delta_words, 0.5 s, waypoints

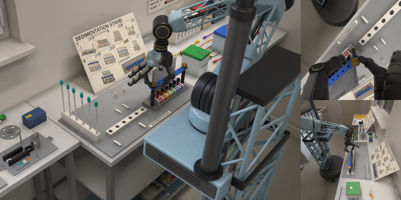R 91 1013 1462, 0 100 -1, -100 0 1, 38, tips 0 -29 176, 30 122 160, 0 32 179, -30 125 157. Camera 1952, 4 60 80, 100 -6 0

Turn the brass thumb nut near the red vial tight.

R right 1 down 2 away 30 tipaway 0 close 14t500500500i500504496m500491499r500500500
